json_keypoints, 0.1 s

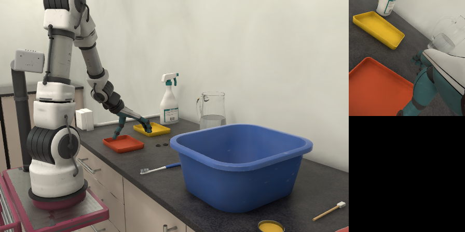R 636 121 49, 3 -1 -100, 100 -1 3, 96, tips 15 -29 113, 21 122 114, 4 123 115, -12 123 111. Camera 46 -1088 445, 54 81 -23, 83 -56 -2
{"arm": {"points": [632.5, 121.4, 168.9, 578.4, 121.0, 47.2, 694.3, 120.1, 50.8], "thumb": [14.9, -28.7, 113.3], "index": [21.0, 122.2, 113.7], "middle": [4.0, 122.8, 115.0], "ring": [-12.4, 123.3, 110.9]}}

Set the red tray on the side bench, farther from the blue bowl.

{"arm": {"points": [609.8, 147.5, 167.7, 555.1, 147.2, 46.2, 671.0, 146.5, 49.3], "thumb": [14.8, -28.9, 113.1], "index": [21.0, 122.3, 113.9], "middle": [4.1, 123.2, 115.1], "ring": [-12.5, 123.3, 110.9]}}
